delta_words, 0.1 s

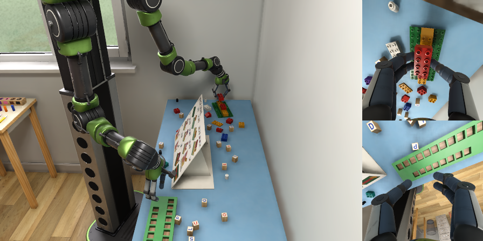R -115 786 777, 0 100 0, -41 0 -91, 43, tips 0 -31 145, 12 30 147, -12 30 147. L 226 867 1687, -5 100 0, 99 5 12, 25, tips 0 21 144, 12 -21 146, -12 -21 147. Base. Camera 1693, -2 53 85, 100 3 0

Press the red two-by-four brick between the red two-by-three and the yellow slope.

R right 0 open 1t500500500i500501500m500501500 L right 6 down 10 near 2 ccw 1 close 15t500469484i500527488m500528488 B500500500
